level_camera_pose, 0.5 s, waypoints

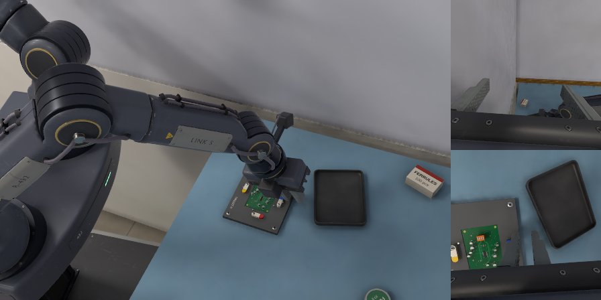R 38 949 641, 33 94 9, 87 -26 -42, 17. L -141 532 865, 92 7 -39, -40 4 -92, 110. Camera 980, -8 78 63, 99 10 0
R509737410533594509587474458017 L465633466592507461460504408110

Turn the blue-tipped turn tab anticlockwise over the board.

R506738411533594509587474458017
